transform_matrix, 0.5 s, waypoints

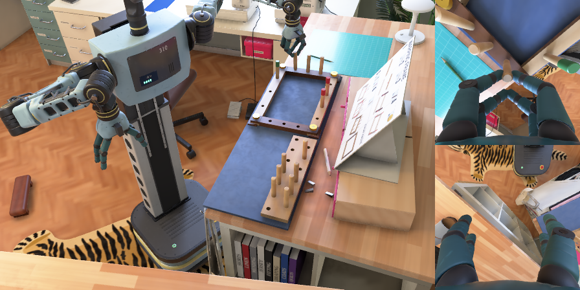R 401 -300 1218, 0 0 -100, 0 100 0, 112, tips 19 -66 131, 19 66 131, -19 66 131, -19 -66 131. L 180 616 1036, 1 4 -100, -27 -96 -4, 7, tips 18 12 129, 19 -12 130, -19 -5 128, -19 5 128. Base. Camera 1310 -572 2049, -61 40 -69, 62 78 -9
right matrix: -1.000 0.000 -0.003 0.401 0.000 1.000 -0.001 -0.300 0.003 -0.001 -1.000 1.218; gripper: 0.112; thumb: 0.019 -0.066 0.131; index: 0.019 0.066 0.131; middle: -0.019 0.066 0.131; ring: -0.019 -0.066 0.131
left matrix: 0.962 -0.271 0.015 0.180 -0.272 -0.962 0.039 0.616 0.004 -0.041 -0.999 1.036; gripper: 0.007; thumb: 0.018 0.012 0.129; index: 0.019 -0.012 0.130; middle: -0.019 -0.005 0.128; ring: -0.019 0.005 0.128
base: 0.000 0.000 0.000

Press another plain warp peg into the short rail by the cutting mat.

right matrix: -1.000 0.000 -0.003 0.401 0.000 1.000 -0.002 -0.300 0.003 -0.002 -1.000 1.218
left matrix: 0.962 -0.271 0.006 0.180 -0.271 -0.962 -0.025 0.622 0.013 0.022 -1.000 1.022; gripper: 0.000; thumb: 0.018 -0.014 0.115; index: 0.019 0.029 0.094; middle: -0.019 0.028 0.100; ring: -0.019 -0.028 0.100
